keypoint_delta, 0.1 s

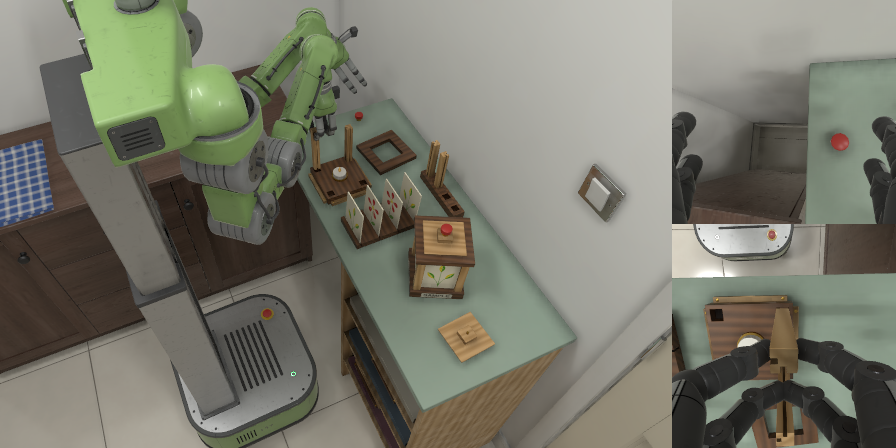R -47 1019 1086, -1 100 1, -41 -1 91, 10, tips 18 -13 145, 18 13 145, -18 3 146, -18 -5 145. L 29 1020 1363, 39 82 41, 43 23 -87, 126, tips 18 74 147, 18 -74 147, -18 -74 147, -18 74 147. Base. Camera 1188, -1 80 60, 100 1 0

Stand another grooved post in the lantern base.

R501503500497500510505500491t500536476i500451460m500452453r500547455 L500500500501500500501500500 B500500500
